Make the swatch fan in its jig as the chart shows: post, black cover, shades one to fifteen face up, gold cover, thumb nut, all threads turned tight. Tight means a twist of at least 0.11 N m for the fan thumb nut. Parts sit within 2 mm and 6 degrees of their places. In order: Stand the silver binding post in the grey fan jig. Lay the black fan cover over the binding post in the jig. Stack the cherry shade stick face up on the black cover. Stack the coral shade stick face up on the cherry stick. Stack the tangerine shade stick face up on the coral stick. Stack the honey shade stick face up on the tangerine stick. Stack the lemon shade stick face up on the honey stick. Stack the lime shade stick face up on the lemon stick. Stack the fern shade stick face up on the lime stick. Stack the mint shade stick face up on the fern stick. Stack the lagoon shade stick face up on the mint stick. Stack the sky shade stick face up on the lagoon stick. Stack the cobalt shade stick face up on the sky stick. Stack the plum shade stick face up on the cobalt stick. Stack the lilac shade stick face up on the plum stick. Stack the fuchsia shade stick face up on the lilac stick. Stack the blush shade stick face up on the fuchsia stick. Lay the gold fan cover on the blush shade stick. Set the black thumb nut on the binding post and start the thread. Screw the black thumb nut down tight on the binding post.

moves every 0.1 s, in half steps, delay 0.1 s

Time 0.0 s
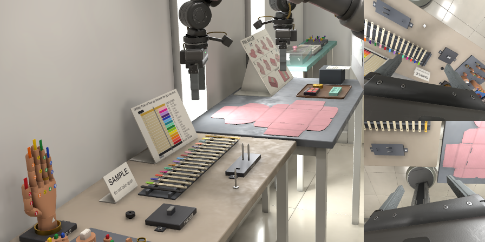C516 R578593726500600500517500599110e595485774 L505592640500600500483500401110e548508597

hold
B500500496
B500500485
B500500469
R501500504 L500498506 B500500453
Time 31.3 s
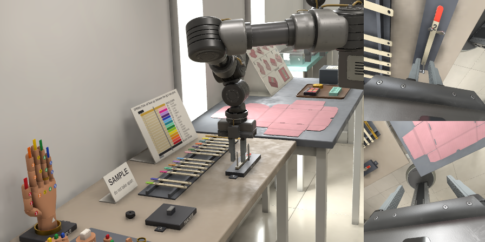C516 R612593758500600500561500579110e649484793 L534651673500600500595500469021e511549626

L496450535500438500500
L494478569498436501500e498480568
L490496597498430501500e502494600
L489498614498424501500e507496609
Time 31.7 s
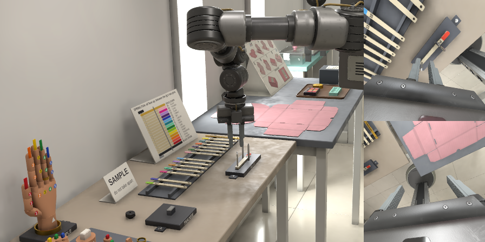C516 R612593758500600500561500579110e649485792 L533644684500600500599500514021e511545637

L491500618500420500500
L491506618500418500500
L490524610500418500500
L491542605501420502500
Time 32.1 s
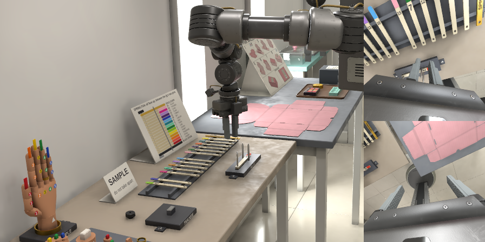C516 R613593758500600500561500579110e650485792 L530646708501600499576500565021e514548657

L491556593501426502500
L495562577501438502500
L497554545503462501500
L499540517
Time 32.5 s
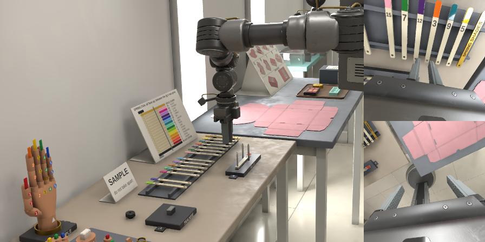C516 R612593758500600500561500579110e650485792 L529657724501600499543501590021e519559671

L497522499
hold
L499502498500500500500
hold
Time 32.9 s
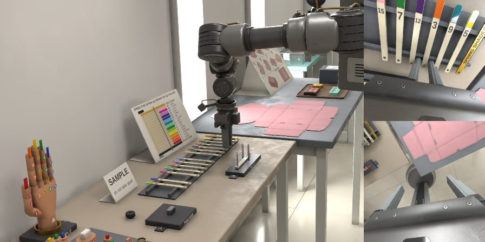C516 R612593758500600500561500579110e650485792 L529660723500600500542500591021e519561671

hold
L500498500500500500479
hold
hold
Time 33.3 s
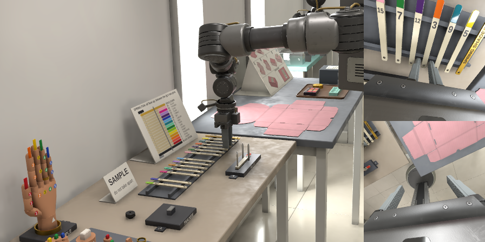C516 R612593758500600500561500579110e650485792 L529660723500600500542500591012e520561672

hold
hold
hold
L501490497500502500500
L501472496500504500500
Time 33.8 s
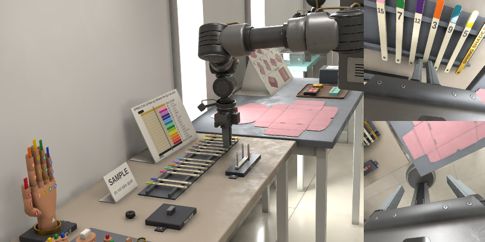C516 R612593758500600500561500579110e650485792 L529659723500600500542500591011e519560671

L501456477500522500500
L504448446500552500500e479446454
L507450420500576500500e475440434
L508454410500584500500
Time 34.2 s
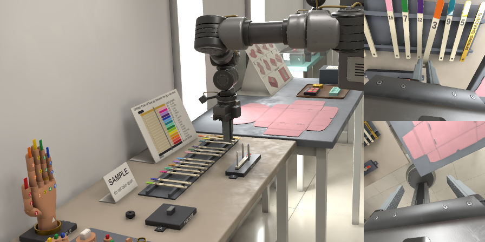C516 R612593758500600500561500579110e649485792 L530650715500600500568500574011e516551663

L508464403499584498500
L508472403499584498500
L509484401499584498500
L509494401500584500500
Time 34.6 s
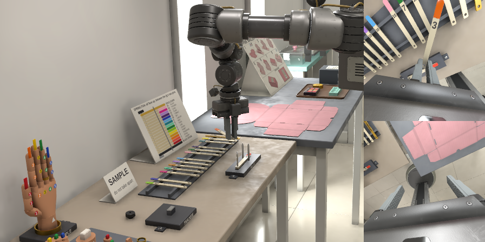C516 R612593758500600500561500579110e650485792 L531644695500600500597500524011e512544646

L509500401498584501500e493488416
L508500405498580501500e498494419
L507500420499566498500e501494430
L506502444499546498500e502500447
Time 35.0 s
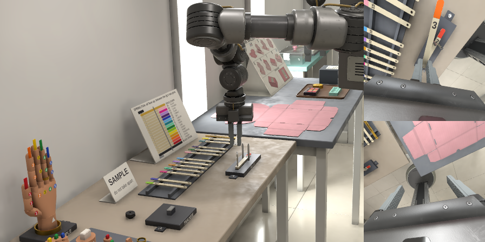C516 R612593758500600500561500579110e649485793 L533644676500600500595500470011e512543629

L503502470500528500500
L503510489
L499508498
hold
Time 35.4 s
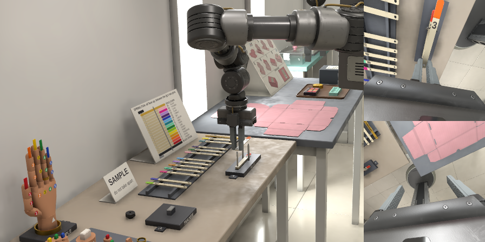C516 R612593758500600500561500579110e649485792 L534645672500600500591500459011e512544625

L500502500
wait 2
L501502502
L501504502
L501508502
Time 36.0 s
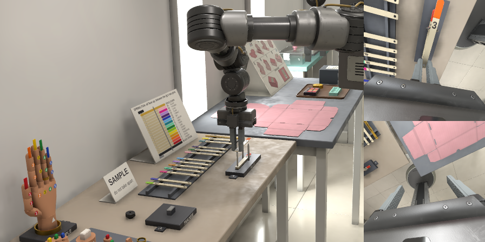C516 R612593758500600500561500579110e649485792 L534646672500600500591500459011e512544626

L500510500
L500508500
hold
L500500500
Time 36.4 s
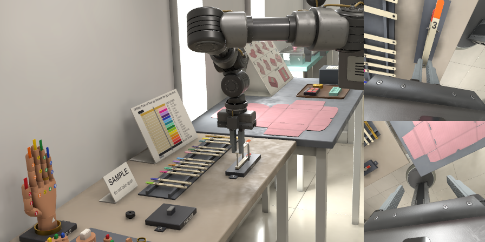C516 R612593758500600500561500579110e649485792 L534648672500600500591500459011e511546626

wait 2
L500512500
L500524500
L500540500e497538503
Re500498500 L500546500e499550498
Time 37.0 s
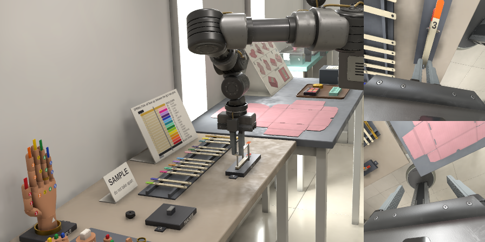C516 R612593758500600500561500579110e649485792 L533651672500600500591500459011e511549627

L501540497e501542496
L501528497500500500510e501530497
L500512500e501510502
Le500504500
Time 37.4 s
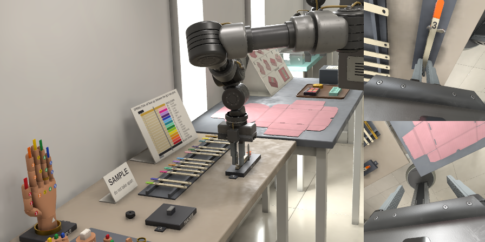C516 R612593758500600500561500579110e649484792 L534658672500600500591500459011e511556626

L500500500
hold
hold
hold
hold
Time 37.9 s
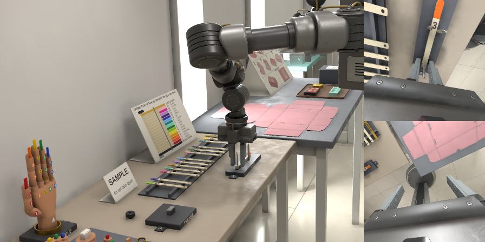C516 R612593758500600500561500579110e650485792 L533658672500600500591500459021e511556626

L500478500500494500500
L500454500500486500500
L501434502500466500500
L498432501500448500500
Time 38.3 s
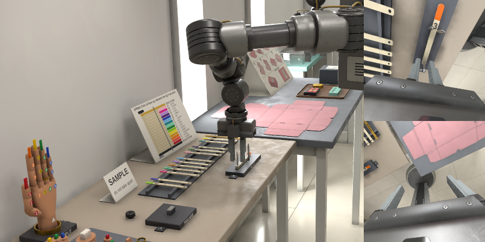C516 R612593758500600500561500579110e649485792 L533651672500600500595500469021e511551625

L480452502500440500500e503462489
L459478502500438500500
L442496503500432500500
L434504502500424500500
